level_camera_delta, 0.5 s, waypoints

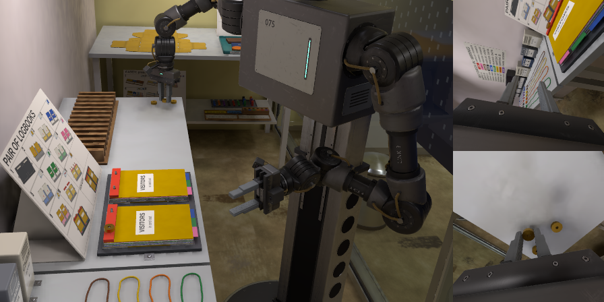R -205 722 1838, 0 100 0, -86 0 50, 24. L 52 647 996, -82 10 -57, 8 100 5, 40. Base. Camera 1616, 2 46 89, 100 -5 0

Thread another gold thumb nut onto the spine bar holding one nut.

R480460410501475499489 L500501499500500501500 B500500499
